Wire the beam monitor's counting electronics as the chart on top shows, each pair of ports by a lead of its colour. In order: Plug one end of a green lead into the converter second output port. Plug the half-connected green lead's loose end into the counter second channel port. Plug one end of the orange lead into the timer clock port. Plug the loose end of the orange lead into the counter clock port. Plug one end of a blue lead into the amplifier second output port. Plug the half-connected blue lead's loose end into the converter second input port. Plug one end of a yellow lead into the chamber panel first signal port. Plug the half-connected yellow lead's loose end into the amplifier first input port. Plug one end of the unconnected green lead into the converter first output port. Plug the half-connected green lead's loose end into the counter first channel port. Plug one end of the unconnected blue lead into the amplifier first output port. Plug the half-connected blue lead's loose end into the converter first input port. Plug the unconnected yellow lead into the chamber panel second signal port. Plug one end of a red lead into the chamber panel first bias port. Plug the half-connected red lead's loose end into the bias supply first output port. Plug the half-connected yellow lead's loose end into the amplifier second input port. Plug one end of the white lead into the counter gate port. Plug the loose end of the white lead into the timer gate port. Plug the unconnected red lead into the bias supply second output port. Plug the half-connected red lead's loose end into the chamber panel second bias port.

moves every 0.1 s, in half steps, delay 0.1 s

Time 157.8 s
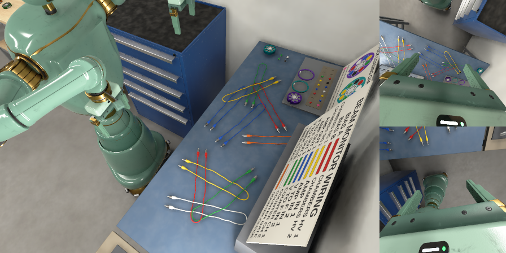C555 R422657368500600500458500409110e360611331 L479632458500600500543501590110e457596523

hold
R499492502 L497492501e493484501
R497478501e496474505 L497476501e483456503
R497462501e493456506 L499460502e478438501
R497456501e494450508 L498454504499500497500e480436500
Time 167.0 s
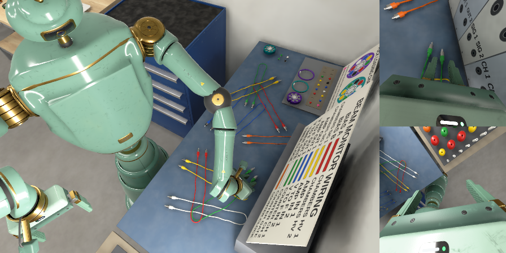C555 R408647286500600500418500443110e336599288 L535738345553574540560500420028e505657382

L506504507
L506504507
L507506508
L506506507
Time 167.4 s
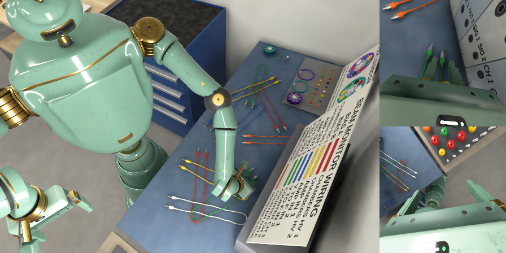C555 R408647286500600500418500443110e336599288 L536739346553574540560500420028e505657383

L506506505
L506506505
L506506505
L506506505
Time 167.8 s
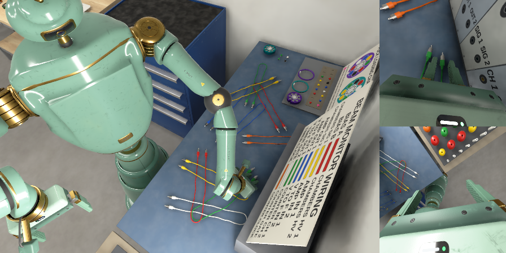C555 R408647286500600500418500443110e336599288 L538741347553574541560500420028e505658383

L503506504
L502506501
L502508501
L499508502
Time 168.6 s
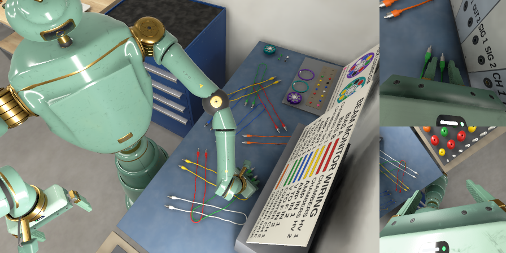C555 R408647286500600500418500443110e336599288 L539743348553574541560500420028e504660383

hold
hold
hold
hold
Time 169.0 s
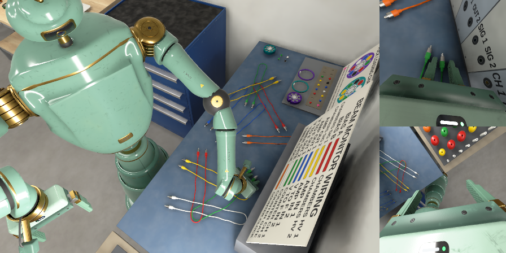C555 R408647286500600500418500443110e336599288 L539743348553574541560500420028e504659383

L499500502498500499472
hold
L500500500
hold
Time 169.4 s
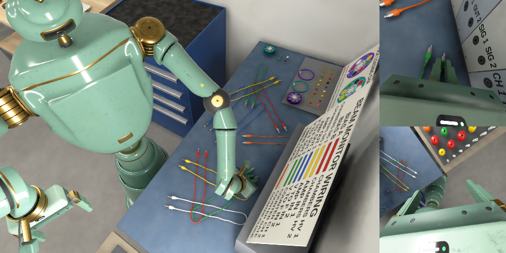C555 R408647286500600500418500443110e336599288 L539743348553574540560499420011e504659383

hold
hold
hold
hold
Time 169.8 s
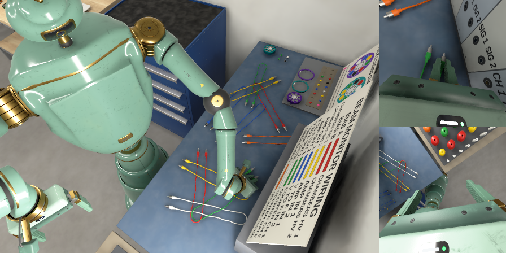C555 R408647286500600500418500443110e336599288 L539743348554574540560499420011e504659383

L500474500500502500500
L499450497502508501500
L491446487502520501500
L481454475502530501500
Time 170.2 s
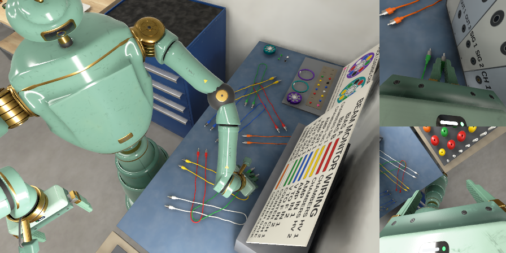C555 R408647286500600500418500443110e336599288 L538735346556574536554500416011e510654386

L476466467500536500500
L474476461501538498500
L471486462501536498500
L471488462500536500500
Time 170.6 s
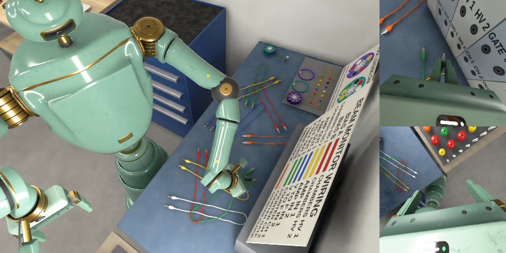C555 R408647286500600500418500443110e336599288 L532730338564574519529500404011e512651387

L472490460500538500500
L472490460500538500500
L470490461500538500500
L470488461500538500500
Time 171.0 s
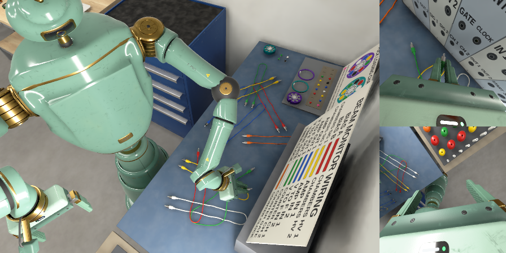C555 R408647286500600500418500443110e336599288 L526727330567574501501500400011e512649386

L471488462500538500500e503486495
L471490462500538500500
L471492462501538503500
L472492460499538502500
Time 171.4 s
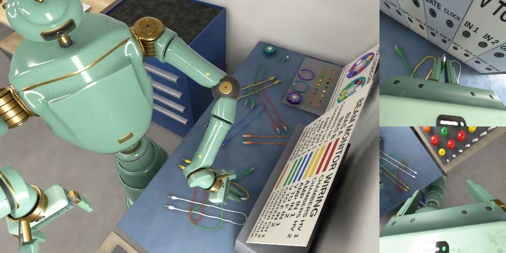C555 R408647286500600500418500443110e336599288 L520725321565574482472501404011e512647385

L475494459500538500500
L481500460500536500500
L497516463500528500500
L514528471500520500500
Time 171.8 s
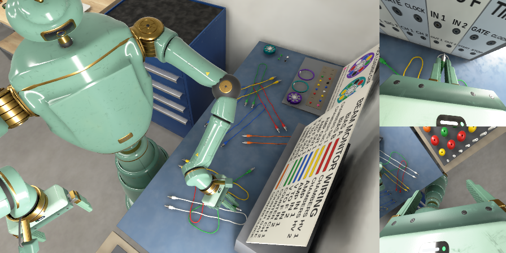C555 R408647286500600500418500443110e336599288 L517726312558574466449501414011e512646384

L515524483500512500500
L508510493
hold
hold
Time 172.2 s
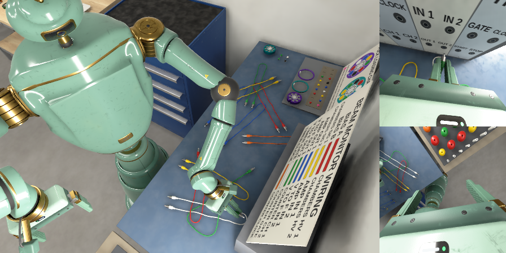C555 R408647286500600500418500443110e336599288 L519729310556574463445501417011e511648384

hold
hold
hold
L499500502
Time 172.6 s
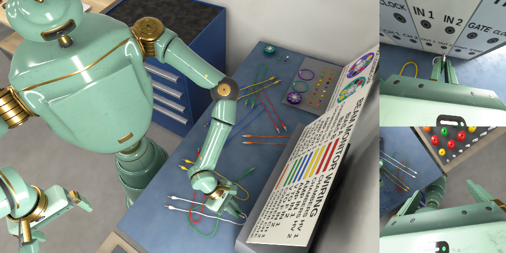C555 R408647286500600500418500443110e336599288 L519729310556574463445501417011e511648384

L504500500
L514500498
L518498495499498502500
L513498495
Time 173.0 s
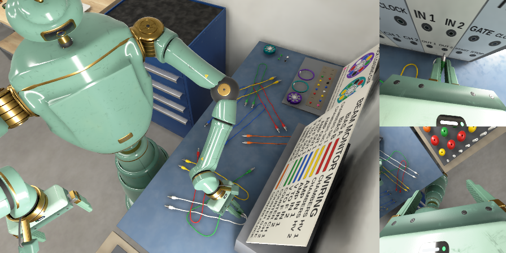C555 R408647286500600500418500443110e336599288 L521730309556574464445500416011e511648384

L509498495
L507498494
L510498493498500499500
L512498493
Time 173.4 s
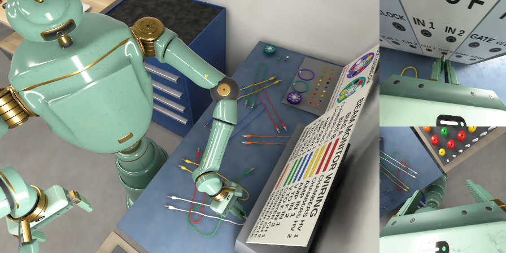C555 R408647286500600500418500443110e336599288 L523730308556575464446500416011e511648384

L515498492
L517498492
L518498491
L518498491
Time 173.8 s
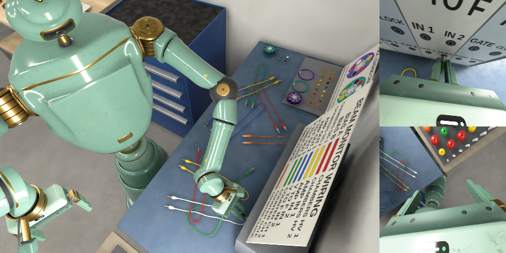C555 R408647286500600500418500443110e336599288 L524730307555575464446499416011e511648384

hold
hold
hold
hold
L508498497
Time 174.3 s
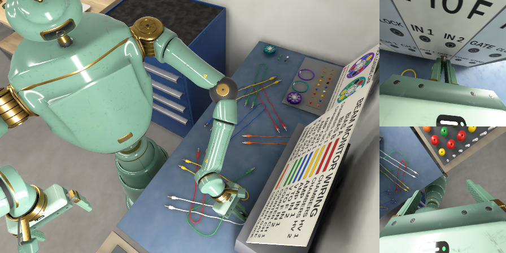C555 R408647286500600500418500443110e336599288 L524730307555575464446500416011e511648383

L502500501497500496517
hold
L499500502
hold
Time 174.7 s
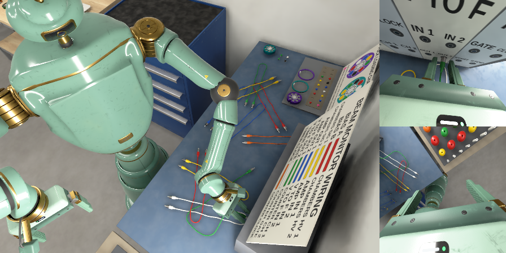C555 R408647286500600500418500443110e336599288 L525730307556574463446499416028e511648384

L496496503
L487482509500498500500
L477468520500492500500
L475464535500482500500e510478502
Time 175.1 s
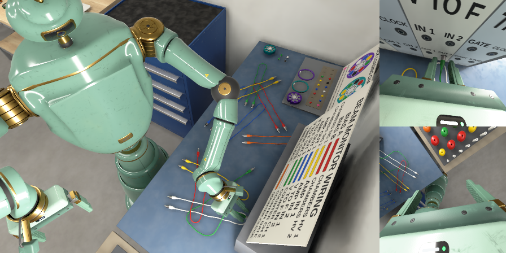C555 R408647286500600500418500443110e336599288 L522726309557574464448499415028e512646385

L481470546500472500500
L494484550500468500500
L504500553500464500500
L511508552500464500500
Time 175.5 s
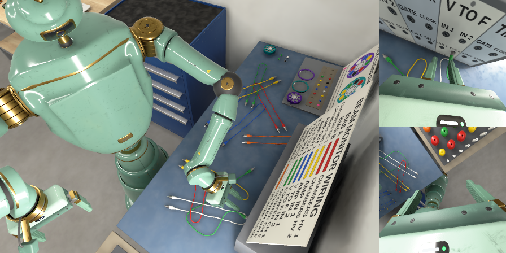C555 R408647286500600500418500443110e336599288 L520722318563574475464499407028e514644386

L514510551503464499500
L514512551503462499500
L515512549500462500500
L515510549500464500500
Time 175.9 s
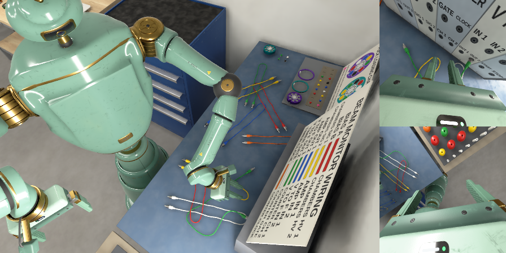C555 R408647286500600500418500443110e336599288 L523725330567574496494499400028e514647387

L515512549501464498500
L513512548501464498500
L513510548500464500500e500502500
L515510549500464500500
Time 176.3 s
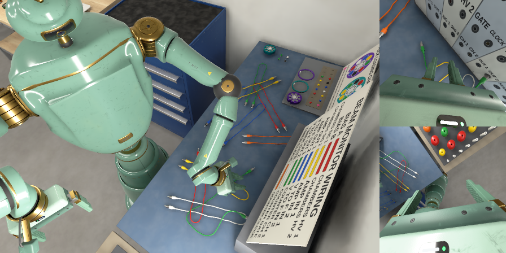C555 R408647286500600500418500443110e336599288 L526727340566574514521500402028e514649388

L514512546500464500500
L514516546500464500500
L515522544501466498500
L515534538501474498500
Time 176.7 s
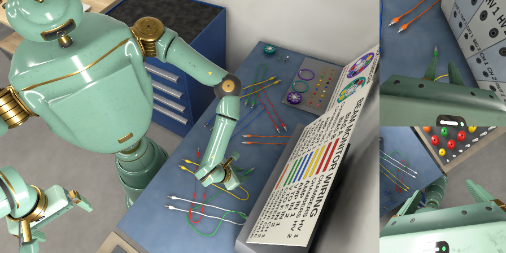C555 R408647286500600500418500443110e336599288 L529731350560573531546500411028e514651390

L514542526500482500500
L509530513500490500500
L505514504500496500500
hold
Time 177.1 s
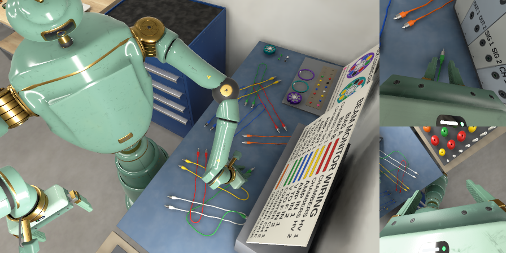C555 R408647286500600500418500443110e336599288 L531738354557573537554500416028e512654390

hold
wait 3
L501500503
L505502504499500502500
L506506505
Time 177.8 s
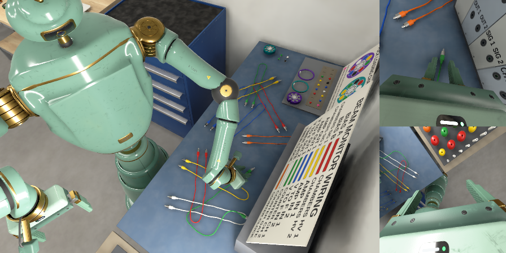C555 R408647286500600500418500443110e336599288 L532738354557573537554500416028e512655390

L506506505
L506506507
L506504507499500502500
L506506505
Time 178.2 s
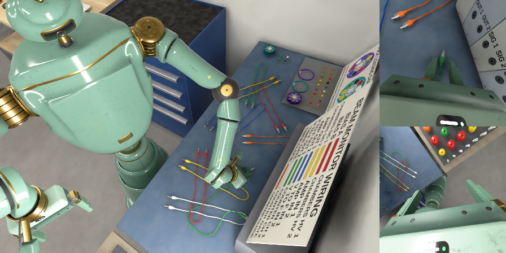C555 R408647286500600500418500443110e336599288 L533740355557574537554500416028e513655392

L506506505
L506506505500502500500
L506506505
L506506505
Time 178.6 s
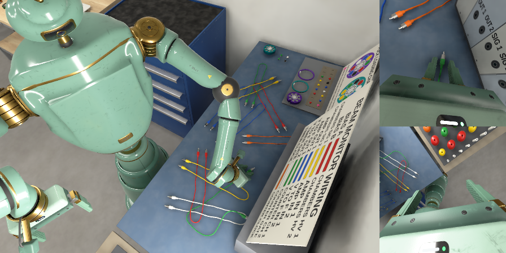C555 R408647286500600500418500443110e336599288 L535741356556574536554500416028e513656392

L506506505
L506506505
L505506504
L502508501
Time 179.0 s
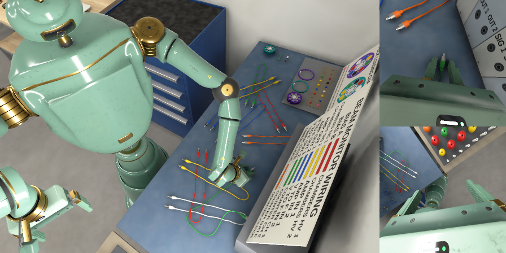C555 R408647286500600500418500443110e336599288 L536743357556574536554500416028e513657393

L500508500
L500500500
hold
hold
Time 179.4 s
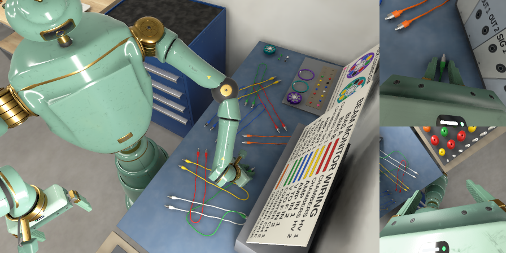C555 R408647286500600500418500443110e336599288 L536743358556574536554500416028e512657393

hold
hold
hold
L500500500500500500472
hold
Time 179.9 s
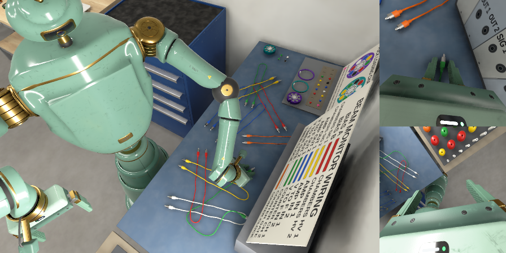C555 R408647286500600500418500443110e336599288 L536743358556574536554500416028e512657393

hold
hold
hold
hold
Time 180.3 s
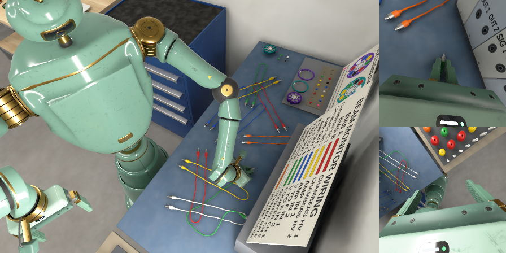C555 R408647286500600500418500443110e336599288 L536743357556574536554500416011e512657393

hold
L499476502499502502500
L498454499499508502500
L496446489500518500500
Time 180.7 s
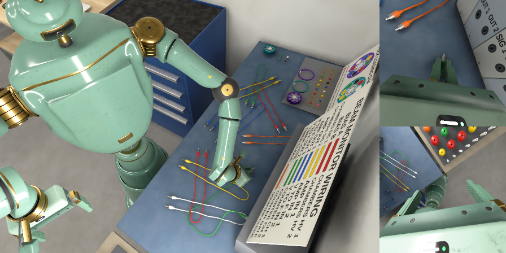C555 R408647286500600500418500443110e336599288 L536739357557575535552500415011e515654395

L491452481501528498500
L490464473503534499500
L488478470502536501500
L488484470500536500500
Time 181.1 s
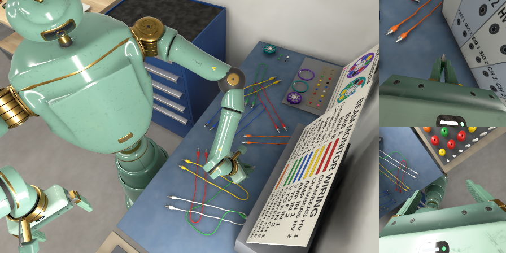C555 R408647286500600500418500443110e336599288 L534731353563574522533501405011e518649397

L486488469500534500500
L486490469500536500500
L486490469500536500500
L486488469500536500500
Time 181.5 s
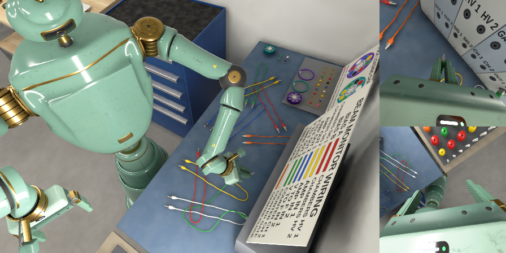C555 R408647286500600500418500443110e336599288 L532728346567574505506501400011e519648398

L486488469499536502500
L488490470499534502500
L486490469500536500500
L486490469500536500500
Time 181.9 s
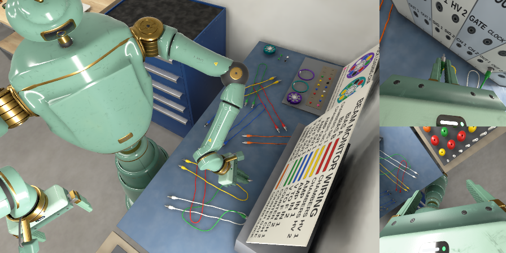C555 R408647286500600500418500443110e336599288 L529726339565575487480500402011e521646400

L488492470500536500500
L491494467500536500500e505484503
L496502467499534502500
L508516468497526501500
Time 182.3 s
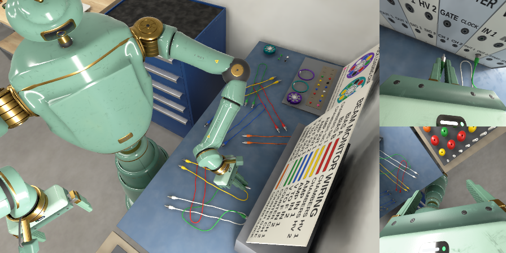C555 R408647286500600500418500443110e336599288 L527725333561575472457501410011e522643400

L519528474498518499500
L517522483500510500500
L507510494
L502504501
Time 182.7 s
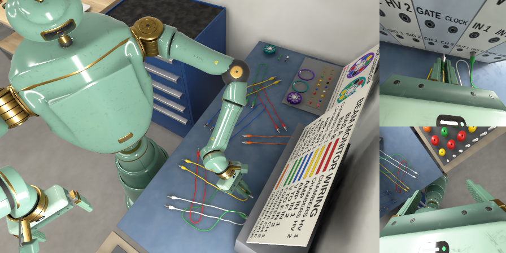C555 R408647286500600500418500443110e336599288 L530729327556575463444500417011e521644400

hold
hold
hold
hold
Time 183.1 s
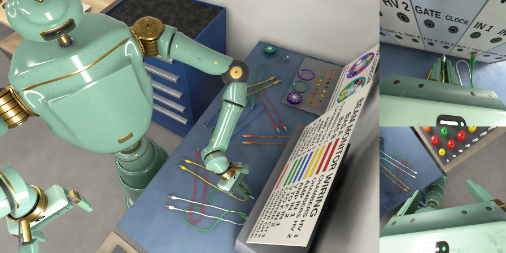C555 R408647286500600500418500443110e336599288 L530730327555575463444500417011e521645400

hold
L511496492
L519496483500498500500
L517496483
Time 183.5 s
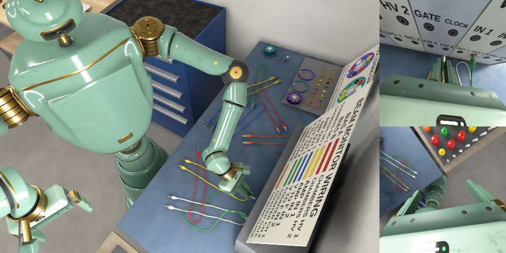C555 R408647286500600500418500443110e336599288 L532729325556575464445500416011e521644398

L513498491
L512498493
L512498493
L515498492
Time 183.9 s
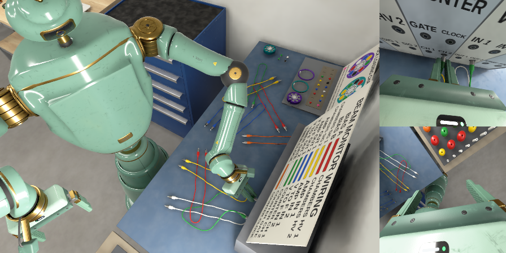C555 R408647286500600500418500443110e336599288 L534729323555575464445500416011e520644398

L518498491
L519498489
hold
L514498493
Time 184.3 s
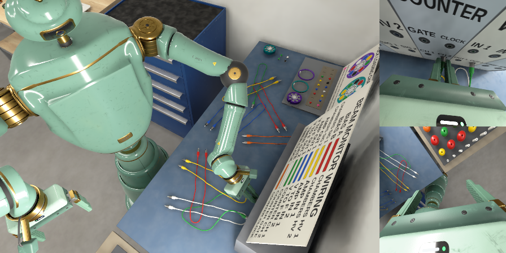C555 R408647286500600500418500443110e336599288 L535729323555576464445500416011e520644397

hold
hold
hold
hold
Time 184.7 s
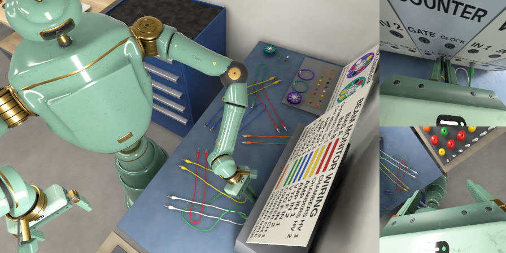C555 R408647286500600500418500443110e336599288 L535729323555576464445500416011e520644397

L506498496
L503498499497498496517
L500498500
hold
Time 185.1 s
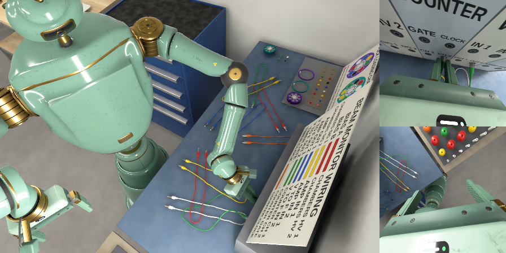C555 R408647286500600500418500443110e336599288 L535729323556575464446500416011e520644397

hold
hold
hold
L496496503
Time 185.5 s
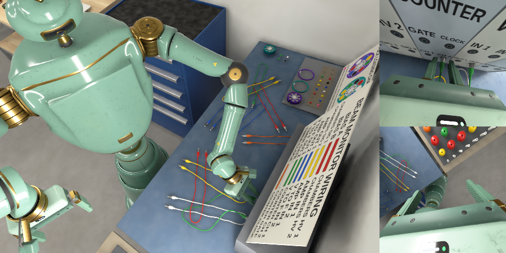C555 R408647286500600500418500443110e336599288 L535729322556574464446500416028e520644397

L487482509
L476466518
L464452525
L457444531e517466521
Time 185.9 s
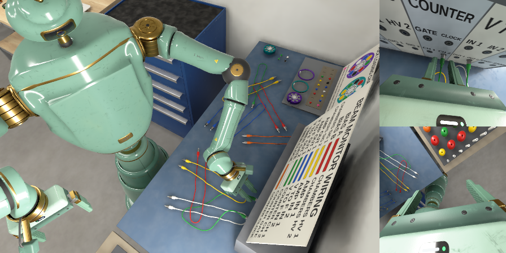C555 R408647286500600500418500443110e336599288 L530722326556574463446500416028e522641401

L453442533
L452442533
L452442533
L452444533
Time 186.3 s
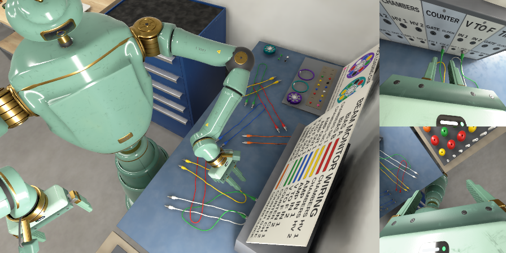C555 R408647286500600500418500443110e336599288 L520709333556574463445500416028e525635405

L457450531
L464458525
L477474516502498501500
L490488507
